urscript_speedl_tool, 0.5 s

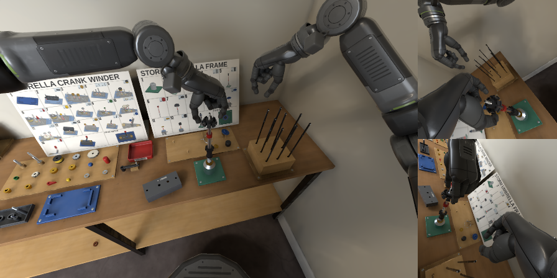R 155 276 435, -1 100 -1, -84 0 54, 7, tips 15 31 125, 15 63 126, 6 43 74, -10 40 66, -22 39 60. L 2 308 358, 1 100 2, -96 2 -27, 32, tips 15 -15 125, 15 -79 126, 6 -44 74, -10 -41 66, -22 -39 59. Base. Head 1 44. Camera 593, 0 75 67, 100 0 0

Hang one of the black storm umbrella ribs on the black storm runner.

speedl(in_tool([-0.039, -0.044, 0.020, -0.13, 0.18, 0.57]), a=5) # right
rq_move(237) # right
set_thumb([0.000, 0.000, 0.000]) # right
set_index([0.000, 0.000, 0.000]) # right
set_middle([0.000, 0.000, 0.000]) # right
set_ring([0.000, 0.000, 0.000]) # right
set_little([0.000, 0.000, 0.000]) # right
speedl(in_tool([-0.040, 0.041, -0.029, -0.01, 0.00, -0.13]), a=5) # left
rq_move(196) # left
set_thumb([0.000, -0.014, 0.000]) # left
set_index([0.000, 0.013, 0.000]) # left
set_middle([0.000, 0.000, 0.000]) # left
set_ring([0.000, 0.000, 0.000]) # left
set_little([0.000, 0.000, 0.000]) # left
set_base([0.000, 0.000, 0.000])
set_head([0.00, 0.00])
